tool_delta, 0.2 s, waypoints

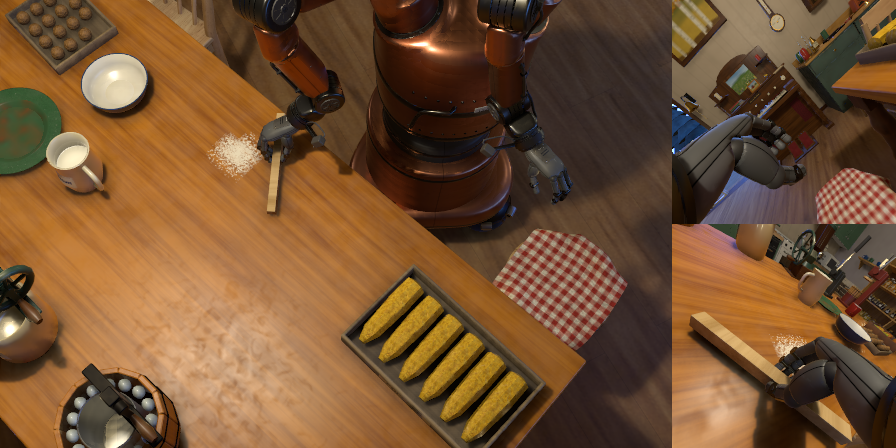R -158 1590 835, -6 95 -30, -100 -5 3, 15, tips 13 25 104, 18 53 105, 3 53 105, -11 53 102. L 423 1528 710, 15 91 -38, -68 37 64, 34, tips 12 -16 104, 18 -63 105, 3 -62 105, -10 -63 102. Camera 2418, -1 92 39, 100 1 0

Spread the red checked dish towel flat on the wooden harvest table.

R504535479506501483485t500510497i500493498m501496499r500499500 L500500500500500500501t500500500i500500500m500500500r500500500
